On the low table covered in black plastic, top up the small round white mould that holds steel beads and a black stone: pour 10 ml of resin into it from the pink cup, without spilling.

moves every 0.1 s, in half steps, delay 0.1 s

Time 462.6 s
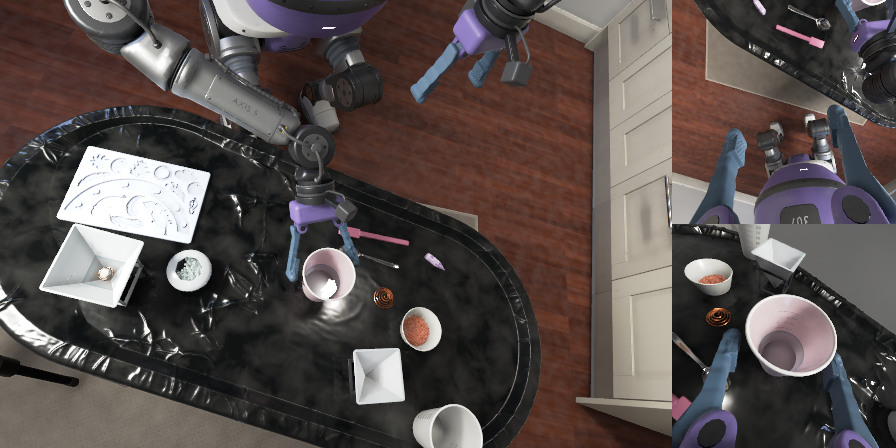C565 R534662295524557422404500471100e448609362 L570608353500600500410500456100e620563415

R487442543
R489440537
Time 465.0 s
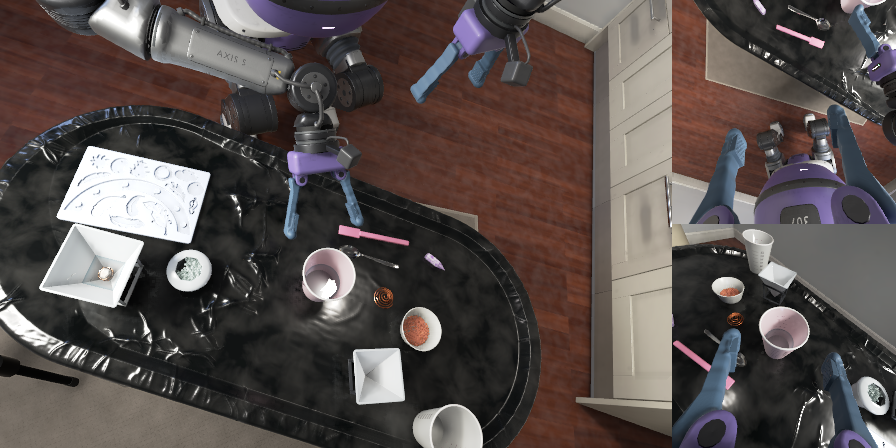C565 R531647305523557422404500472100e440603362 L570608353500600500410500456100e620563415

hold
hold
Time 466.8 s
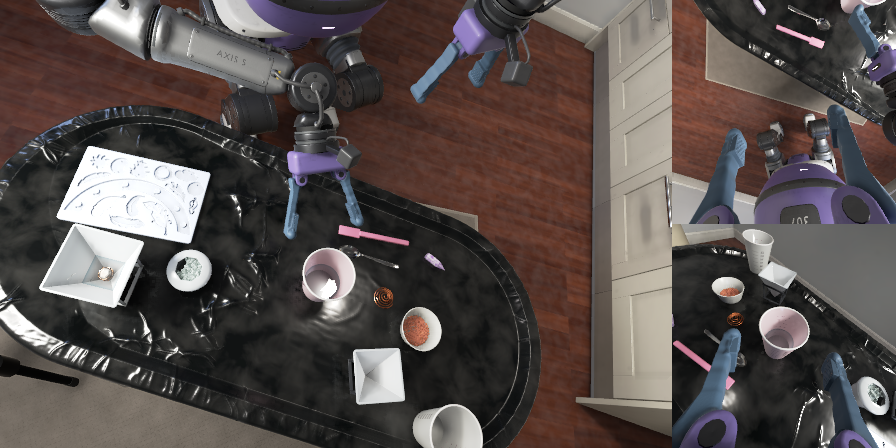C565 R531647305523557422404500472100e440603362 L570608353500600500410500456100e620563415

hold
hold
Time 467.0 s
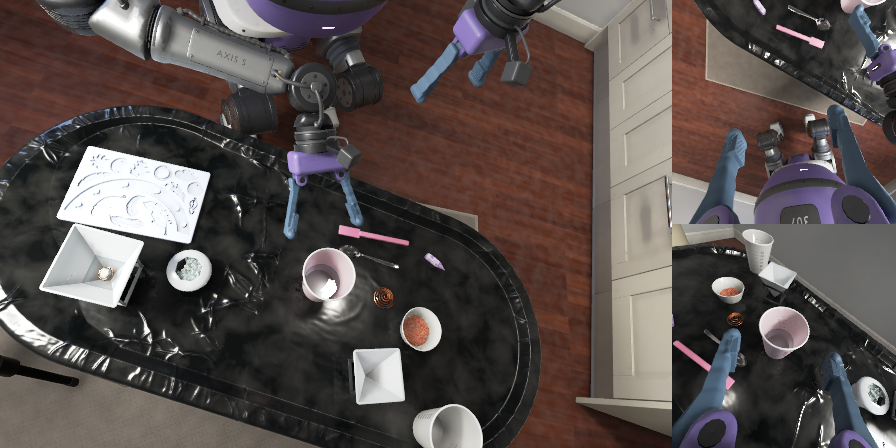C565 R531647305523557422404500472100e440603362 L570608353500600500410500456100e620563415

hold
hold
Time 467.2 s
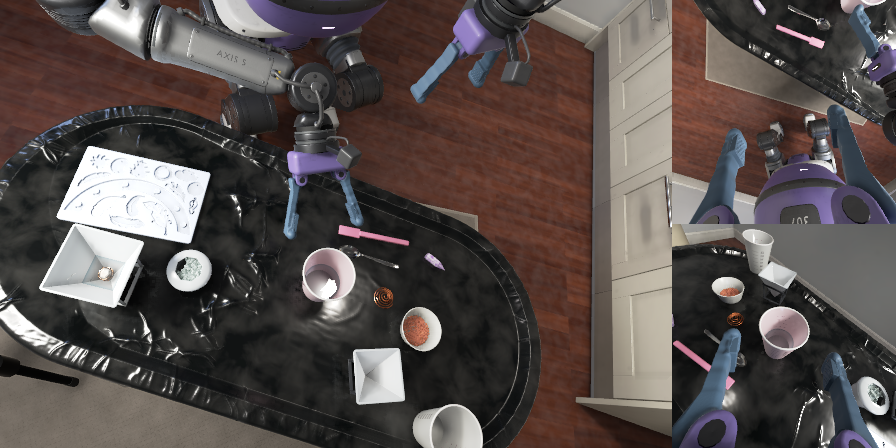C565 R531647305523557422404500472100e440603362 L570608353500600500410500456100e620563415

hold
hold
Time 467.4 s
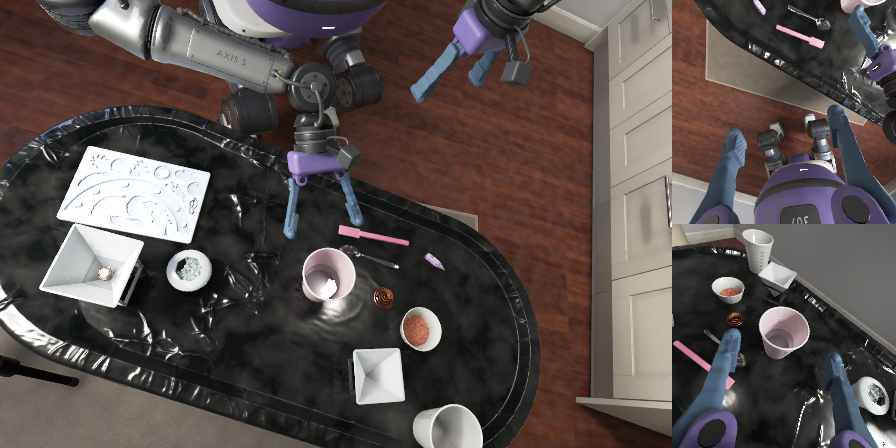C565 R531647305523557422404500472100e440603362 L570608353500600500410500456100e620563415

hold
hold
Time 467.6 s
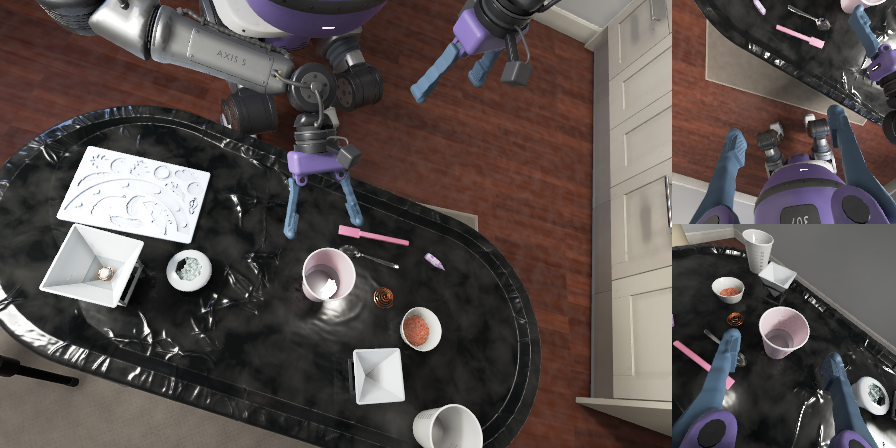C565 R531647305523557422404500472100e440603362 L570608353500600500410500456100e620563415

hold
hold
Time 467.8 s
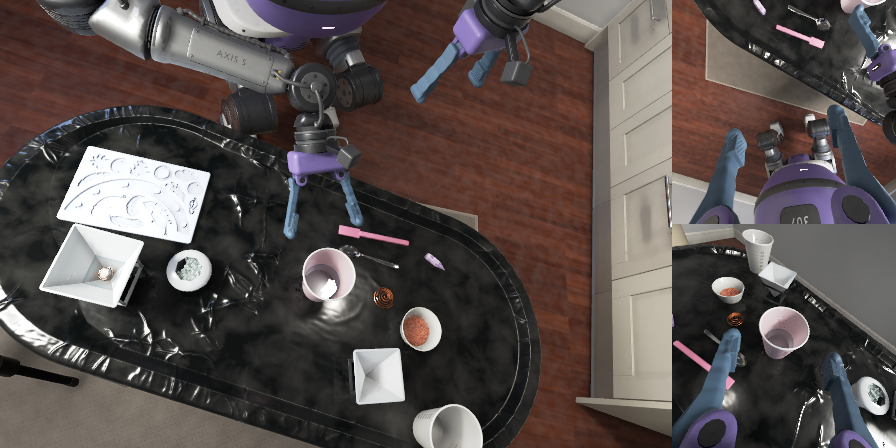C565 R531647305523557422404500472100e440603362 L570608353500600500410500456100e620563415

hold
hold
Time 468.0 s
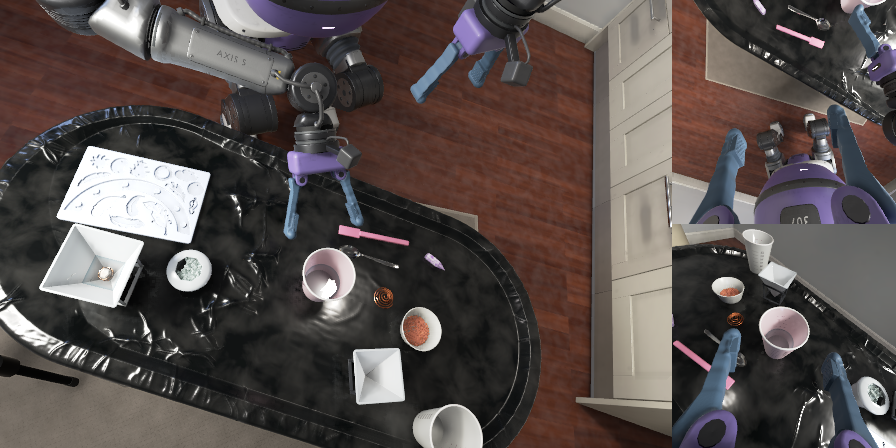C565 R531647305523557422404500472100e440603362 L570608353500600500410500456100e620563415

hold
hold
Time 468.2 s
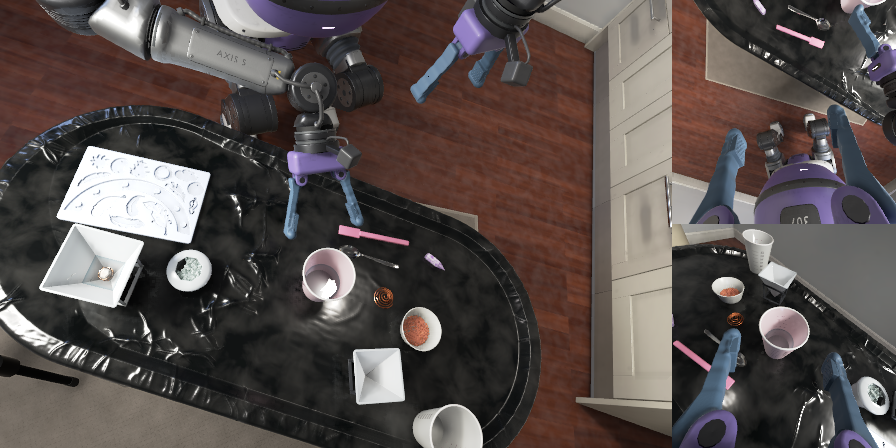C565 R531647305523557422404500472100e440603362 L570608353500600500410500456100e620563415

hold
hold
